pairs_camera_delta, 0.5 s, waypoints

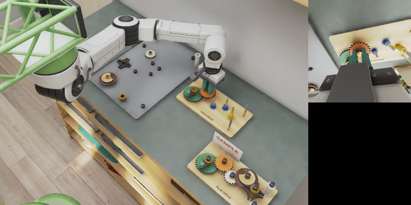R 219 -53 1331, 2 60 80, 70 56 -44, 16. Base. Camera 1916, -2 -60 -80

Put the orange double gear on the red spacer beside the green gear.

position x=+0 y=+6 z=+8 rotation rx=+0.0 ry=+0.0 rz=+0.2 grip=-16 | base forward=+0 left=+0 turn_left=+0.0
